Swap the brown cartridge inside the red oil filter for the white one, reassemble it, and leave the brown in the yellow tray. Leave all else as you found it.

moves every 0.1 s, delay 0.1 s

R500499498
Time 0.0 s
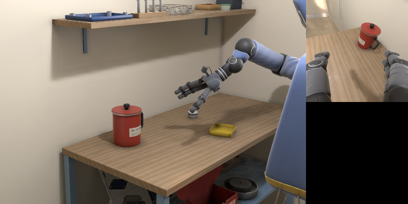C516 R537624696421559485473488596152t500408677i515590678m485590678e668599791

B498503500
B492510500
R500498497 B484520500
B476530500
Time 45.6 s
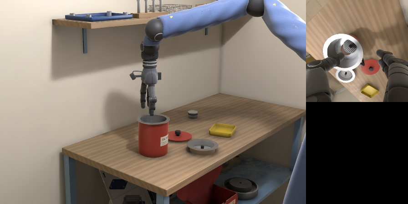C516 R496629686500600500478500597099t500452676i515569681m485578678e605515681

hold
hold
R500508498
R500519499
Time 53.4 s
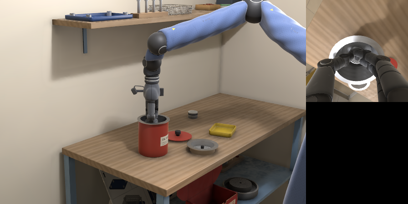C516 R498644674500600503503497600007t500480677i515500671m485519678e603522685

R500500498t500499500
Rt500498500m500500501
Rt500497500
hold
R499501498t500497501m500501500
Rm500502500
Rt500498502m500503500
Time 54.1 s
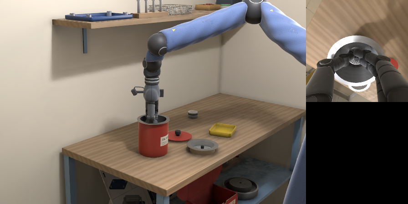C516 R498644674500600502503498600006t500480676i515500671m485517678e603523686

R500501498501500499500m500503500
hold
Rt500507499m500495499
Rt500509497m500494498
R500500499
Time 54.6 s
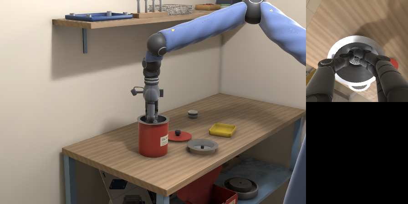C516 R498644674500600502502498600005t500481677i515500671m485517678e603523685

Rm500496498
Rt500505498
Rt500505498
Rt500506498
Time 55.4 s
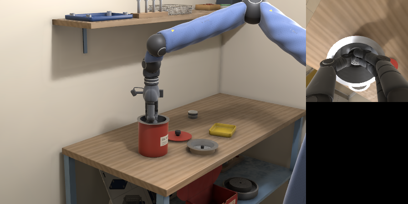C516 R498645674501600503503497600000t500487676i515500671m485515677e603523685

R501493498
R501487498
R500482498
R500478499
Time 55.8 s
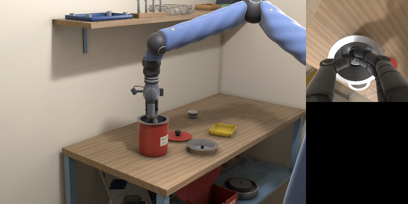C516 R498642674501600503503497600000t500487675i515500671m485515677e603522685

R500472499
R500468499
R500469498
R500474498
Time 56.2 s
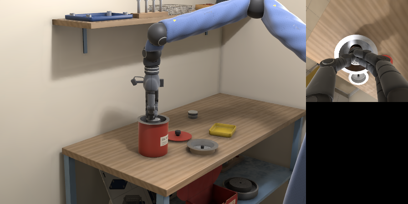C516 R498631674500600503502497600000t500487675i515500671m485515677e605516682

R500484498
hold
R500499499
hold
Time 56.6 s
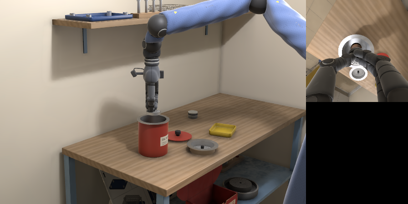C516 R498624674500600503502497600000t500487675i515500671m485515677e606513680

hold
hold
R502498482500499500500
R505497465500497500500
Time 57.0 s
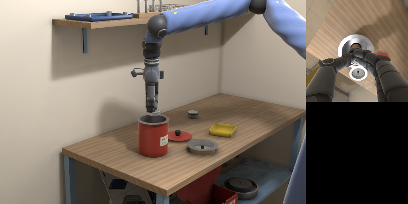C516 R498625673501600503503497600000t500487675i515500671m485515677e606513680

R506496452500495500500
R507497447500495500500
R507502445500495500500
R507508446500495500500
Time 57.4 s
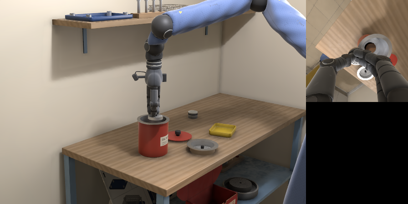C516 R501624653500600503496497600000t500487675i515500671m485515677e606510677

R506521453500494500500
R505534461499494500500e482515498
R504545469499495499500
R503548474499495500500
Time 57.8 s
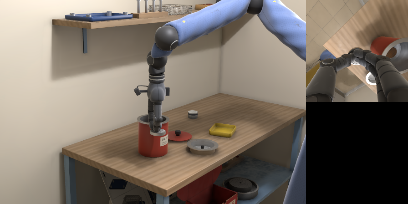C516 R503638633500600504487496599000t500487675i515500671m485515677e597515674

R503549476499495500500
R504547477500495500500
R503544479500496501500
R502538483500497501500
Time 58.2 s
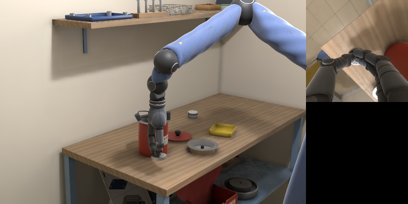C516 R504657625500600503480497598000t500487675i515500671m485515677e590523675

R502528490
R501518496500499500500
R500508499
R500501499
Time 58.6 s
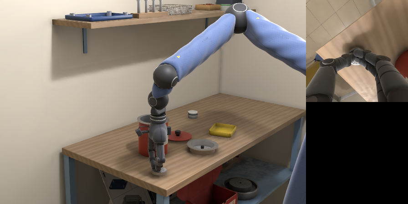C516 R504668621500600503478497597000t500487675i515500671m485515677e585532675

hold
R500499499
hold
hold
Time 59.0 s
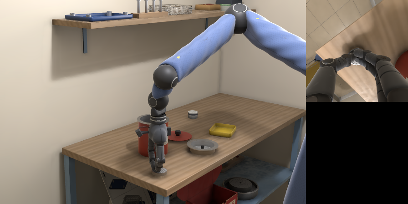C516 R504668621500600503478497597000t500487675i515500671m485515677e585532675

hold
R500500499
hold
hold
R500499499
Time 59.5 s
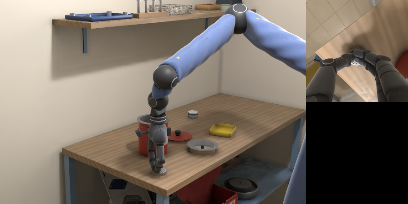C516 R504668622500600503478497598000t500487675i515500671m485515676e585532675

hold
Rt500503499m500497499
Rt500499500m500499500
Rt500498500i500502500m500502500
Rt500497500i500503500m500503500
Rt500497500i500505501m500504500
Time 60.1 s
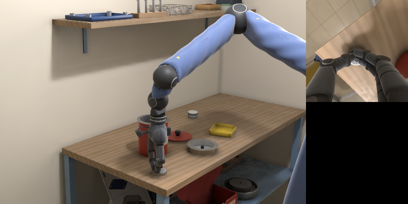C516 R504668622500600503478497598001t500485675i515501671m485516677e585532675

Rt500491500i500513503m500509500
Rt500480500i500525505m500517501
Rt500469500i500531506m500524501
Rt500461498i500534504m500528501
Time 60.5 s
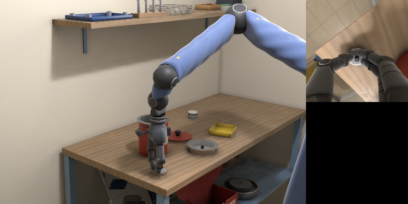C516 R504668622500600503478497598021t500475675i515513674m485525677e585532675

Rt500470499i500534502m500529500
Rt500478500i500532500m500528500
Rt500482502i500530500m500527500
Rt500479502i500527500m500527500
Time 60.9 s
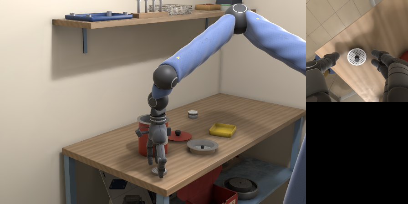C516 R504668622500600503478497598106t500433675i515560678m485564678e585532675

Rt500479501i500526500m500521500
Rm500513499
hold
Rt500497500m500502500
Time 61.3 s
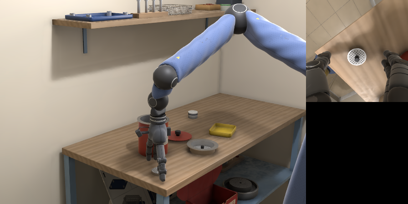C516 R504668622500600503478497598152t500411677i515589678m485589678e585532675

hold
hold
hold
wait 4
R500493499
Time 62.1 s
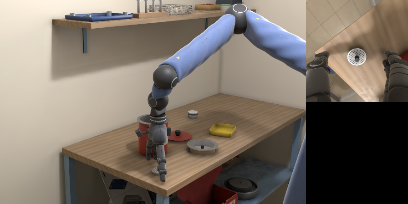C516 R504668622500600503478497598152t500407677i515591678m485591678e585532675

R500482499
R500471498e509482497
R501463498500501500500
R500456498500503500500
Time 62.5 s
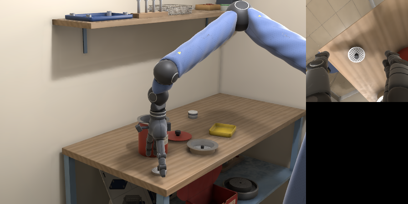C516 R504662622500600503478497598152t500408677i515591678m485591678e587528674

R500451499499504500500
R499449501499504500500
R499450506500505499500
R498457516500505499500
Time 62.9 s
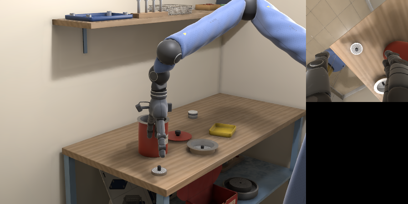C516 R504642622499600502483498599152t500408677i515591678m485591678e594517673

R497467530499505499500
R496480542499506499500
R496489548499506500500e513499511
R496495548500504500500
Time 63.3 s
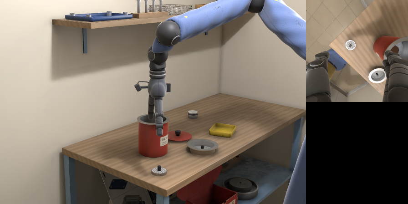C516 R503627637500600501492499600152t500408677i515591678m485591678e604511676

R496495548500504500500
R496496548500505500500
R496496549500505500500
R496496546500504500500
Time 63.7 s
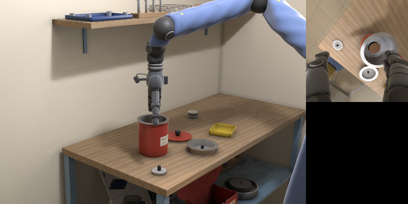C516 R501626656500600499498501600152t500408677i515591678m485591678e607512680

R496495539501504500500
R497496526
R499498511501501500500
hold
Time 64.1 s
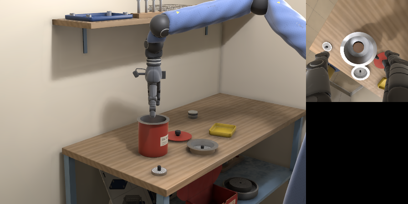C516 R500625673500600499503501600152t500408677i515591678m485591678e609514683

hold
hold
hold
R500498498
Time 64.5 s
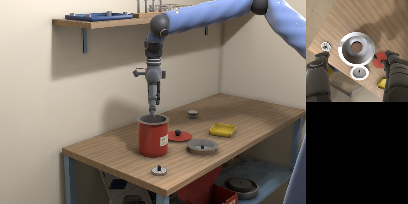C516 R500625674500600499504501600152t500408677i515591678m485591678e609514683

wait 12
R501498498
hold
hold
R500499498
hold
hold
Rt500502500m500499500
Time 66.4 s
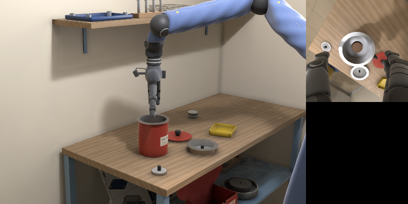C516 R500625674500600499504501600152t500408677i515591678m485591678e609513683

Rt500522508i500489505m500489505
Rt500562513i500466511m500468511
Rt500598502i500441512m500440512
Rt500615473i500441507m500440507
Ri500451500m500450500
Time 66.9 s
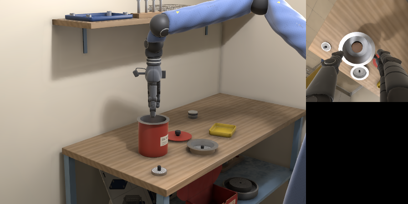C516 R500625674500600499504501600073t500466690i515560689m485561689e609513683

Rt500542476
hold
hold
Rt500497502i500502500m500502500
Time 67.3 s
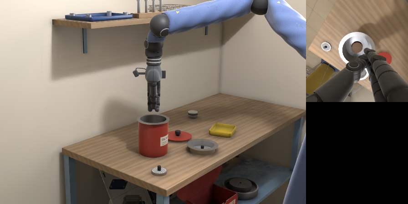C516 R500625674500600499504501600000t500526674i515530691m485530691e609513683

Rt500497502
Ri500502500m500502500
Rt500497502i500502500m500502500
hold
Ri500502500m500502500
Rt500497502i500502500m500502500
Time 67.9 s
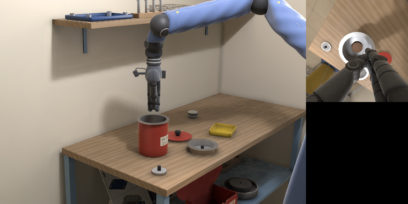C516 R500625674500600499504501600000t500524675i515534691m485534691e609513683

Rt500495502i500502500m500502500
Rt500495503i500502500m500502500
Rt500495502i500502500m500502500
Rt500495502i500502500m500502500
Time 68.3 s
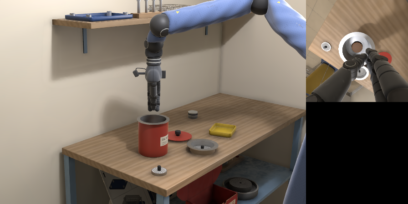C516 R500625674500600499504501600000t500519678i515536691m485536691e609513683

Rt500495502i500502500m500502500
Rt500495502i500502500m500502500
Rt500495502i500502500m500502500
Rt500495502i500499500m500498500
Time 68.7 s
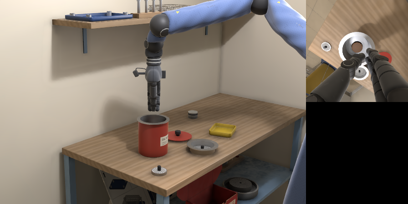C516 R500625674500600499504501600003t500513680i515538691m485538691e609513683

Rt500495502i500495500m500495500
Rt500495502
Rt500495502i500495500m500495500
Rt500495502i500495500m500495500
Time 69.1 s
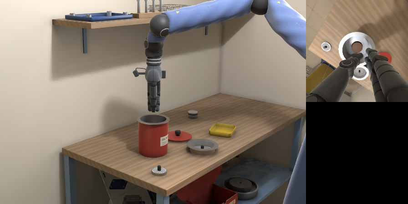C516 R500625674500600499504501600006t500507682i515535691m485535691e609513683

Rt500495502
Rt500495502i500498500
Rt500495501m500499500
Rt500497501i500501500m500501500
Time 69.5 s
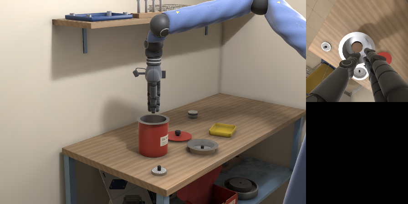C516 R500625674500600499504501600008t500500685i515531691m485530691e609513683

Rt500495501
Rt500494501
R500500499t500497501
R500508500t500497501
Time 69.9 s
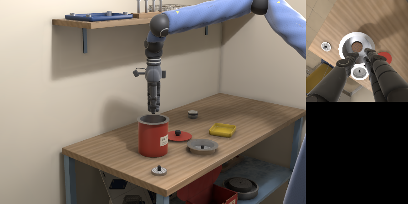C516 R500625674500600499504501600015t500494686i515532691m485531691e609513683

R501517501t500497501
R501524501t500497501
R500528500t500497501
R500526498
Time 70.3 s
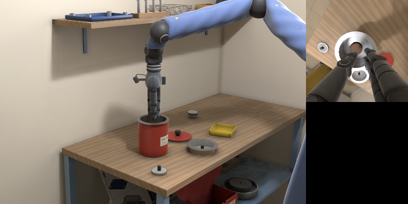C516 R500633675501600499503501600018t500491687i515532691m485531691e608517685

R500520498
R500511498
Rt500497501
Rt500497501
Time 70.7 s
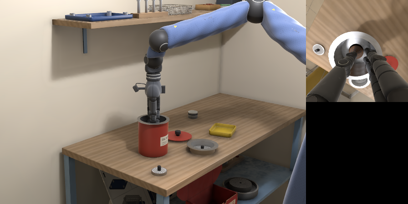C516 R500641674500600499504501600021t500488688i515532691m485531691e606522687

Rt500497501
Rt500498500
Rt500498500
Rt500497500
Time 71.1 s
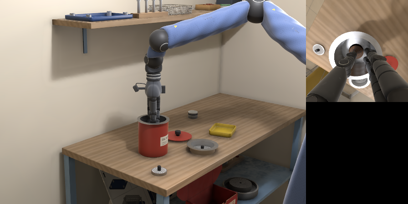C516 R500641674500600499504501600021t500488688i515532691m485531691e606522687

Rt500497501
Rt500497501
Rt500497501
Rt500497500
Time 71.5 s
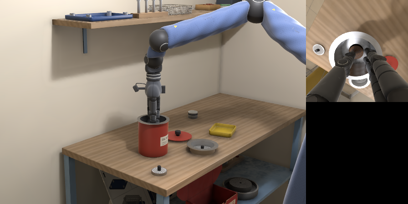C516 R500641674500600499504501600025t500484689i515532691m485531691e606522687

Rt500498500
Rt500497500
Rt500497501
Rt500497500
Rt500497500
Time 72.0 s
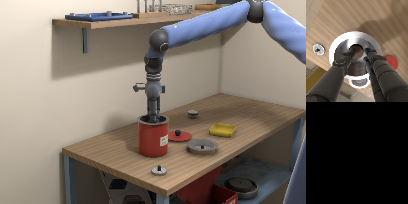C516 R500641674500600499504501600028t500481689i515532691m485531691e606522687

Rt500497500
Rt500497500
Rt500497500
Rt500497500
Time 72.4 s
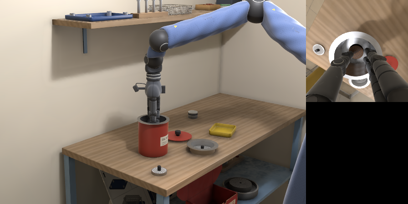C516 R500641674500600499504501600032t500477689i515532691m485531691e606522687

Rt500497500
Rt500497500
Rt500497500
Rt500497500
Rt500497500
Rt500497500
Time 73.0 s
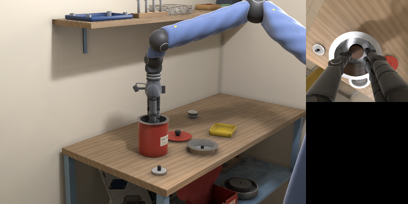C516 R500641674500600499504501600038t500472689i515532691m485531691e606522687

Rt500497500
Rt500497500
Rt500497500
Rt500497500
Rt500497500
R501499499t500497500
R501504499t500497500
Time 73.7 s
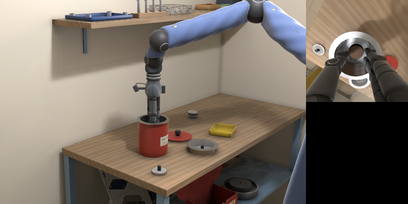C516 R500641674500600499504501600044t500465689i515532691m485531691e606522687

R500510498t500497500
R500513498t500497500
R500511498t500497500
R501506499t500497500
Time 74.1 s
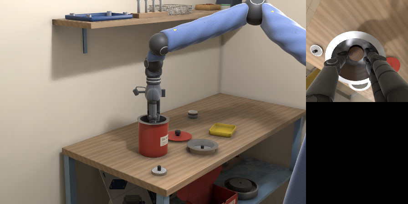C516 R500645674500600499503501600048t500461689i515532691m485531691e605524688

R501501499t500497500i500501500
Rt500497500
Rt500497500m500501500
Rt500503500i500501500
Rt500501500
Rt500504500
hold
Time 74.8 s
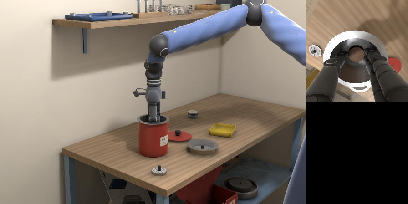C516 R500646674500600499504501600049t500461689i515533691m485532691e605525689

Ri500501500
Rm500501500
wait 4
Ri500501500
R500498500m500501500
hold
R500499499
hold
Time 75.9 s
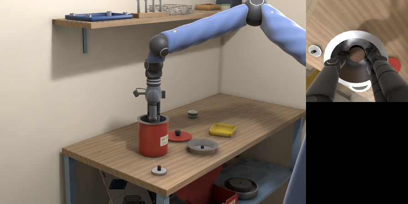C516 R500646675500600499504501600049t500462689i515534691m485533691e605525689

hold
Rt500501500i500502500m500502500
Rt500507500
hold
Rt500498500i500495500m500502500
Rt500498500i500495500
Ri500495500m500495500
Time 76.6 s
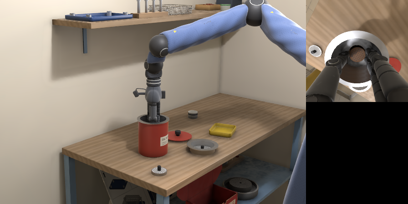C516 R500646675500600499504501600048t500464689i515534692m485535691e605525689

Rt500504500i500495500m500502500
Rt500507500i500502500m500502500
Ri500502500m500502500
Rt500505499i500500499m500502500
Ri500500499m500495500
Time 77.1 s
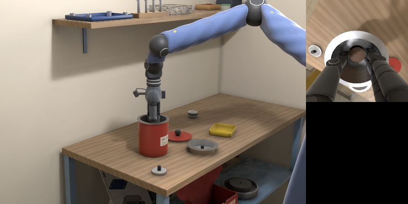C516 R500646675500600499504501600047t500465690i515534692m485535691e605525689

hold
Rm500496500
Rm500496500
R500497500
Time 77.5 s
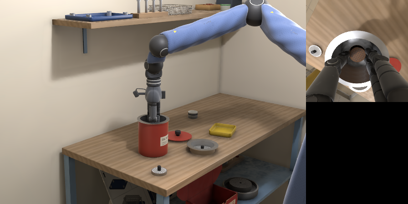C516 R500646674500600499503501600045t500466689i515533691m485533692e605525689

R500492500t500503500
R500485499i500501501
R500480499m500497500
R500476499
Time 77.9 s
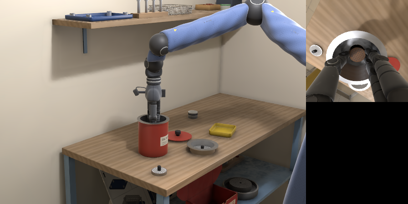C516 R500643675500600500504500600046t500466689i515535691m485533692e606523688

R500466498m500496500
R500456498e505478488
R500456497e505478487
R500463498500500500500e503483489
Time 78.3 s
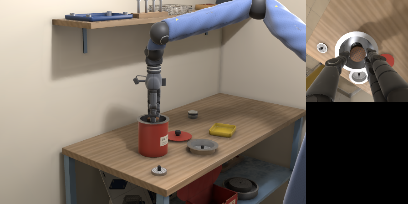C516 R500630675500600499504501600045t500466689i515535692m485533692e609516685

R500479499
R500492499
hold
hold
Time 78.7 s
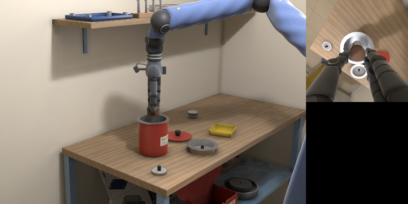C516 R500620675500600499503501600045t500466689i515535692m485533692e610511682

R513498507500502500500
R527498516500505500500
R539498524500507500500
R543499527500507500500
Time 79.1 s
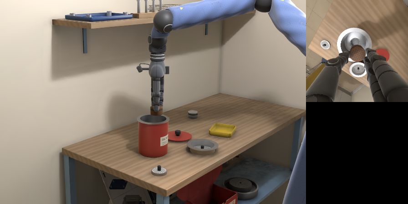C516 R505621678500600499507501600045t500466689i515535692m485533692e615511685

R544499527500507500500
R544501527500508500500
R543504527500508499500
R543508528500508499500e537507518
